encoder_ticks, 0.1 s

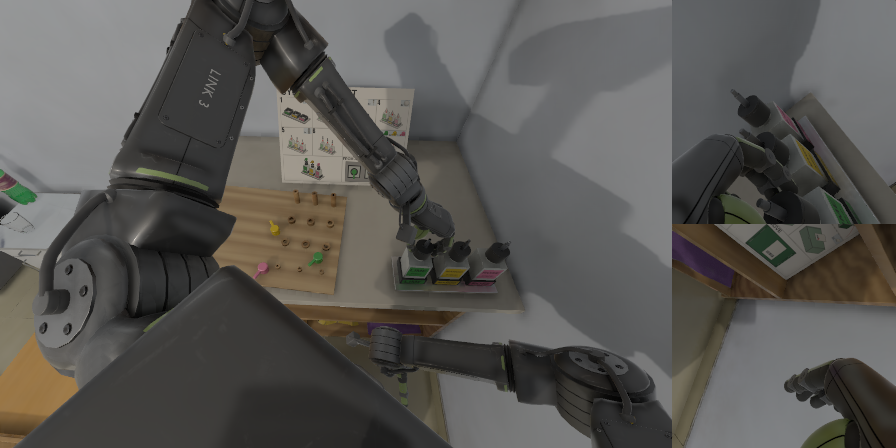R joints 57 2 -125 94 -135 95 -82, 241 -76 687, -36 -56 -75, 91 -4 -40, 96, tips 15 -12 123, 21 106 124, 4 106 125, -13 107 122, -28 104 102. L joints 119 27 -144 116 54 -12 59, 431 64 938, -1 -1 -100, -56 83 0, 32, tips 16 -23 124, 24 -70 125, 6 -70 125, -10 -42 56, -22 -42 51. Torso joints 457. Base. Head 37 53. Camera 82 47 1418, 47 36 -80, 61 -79 0
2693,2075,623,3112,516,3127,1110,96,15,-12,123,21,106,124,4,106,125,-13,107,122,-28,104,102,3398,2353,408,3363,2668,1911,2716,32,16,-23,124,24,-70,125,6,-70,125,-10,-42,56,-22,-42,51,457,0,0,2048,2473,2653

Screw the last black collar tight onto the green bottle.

2693,2074,623,3112,515,3126,1110,96,15,-12,123,21,106,124,4,106,125,-13,107,122,-28,104,102,3408,2341,387,3344,2834,1965,2526,17,15,-33,122,24,-66,125,6,-64,123,-10,-43,55,-22,-42,51,457,0,0,2048,2473,2653
